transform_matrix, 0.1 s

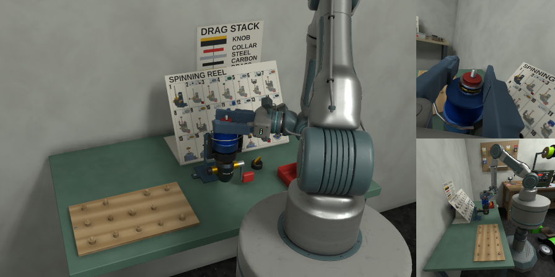R 446 185 254, 25 97 0, 97 -25 1, 52. Base. Camera -631 266 836, 85 -4 -52, -3 -100 2
matrix: -0.006 0.967 0.253 0.446 0.001 -0.253 0.967 0.185 1.000 0.006 0.000 0.254; gripper: 0.052
base: 0.000 0.000 0.000

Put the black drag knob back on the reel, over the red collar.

matrix: -0.007 0.967 0.253 0.447 0.001 -0.253 0.967 0.185 1.000 0.007 0.001 0.274
